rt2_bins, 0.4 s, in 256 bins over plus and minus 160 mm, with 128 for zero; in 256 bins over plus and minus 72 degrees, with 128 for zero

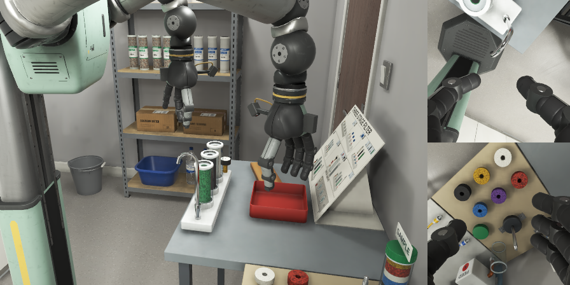R 570 -360 1134, 0 0 -100, 74 68 0, 65, tips 0 -42 145, 23 40 147, 0 40 146, -23 40 147. L 364 -106 1176, 0 0 -100, 32 -95 0, 35, tips 0 27 145, 23 -102 130, 0 -26 147, -23 -102 129. Base. Camera 414 -976 1429, 3 94 -34, 100 -3 0

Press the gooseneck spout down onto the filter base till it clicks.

0 128 128 128 128 128 128 125 128 128 128 128 128 128 128 128 128 128 128 128 128 128 127 128 128 128 183 128 128 128 128 128 128 128 128 128 128 128 128 128 128 128
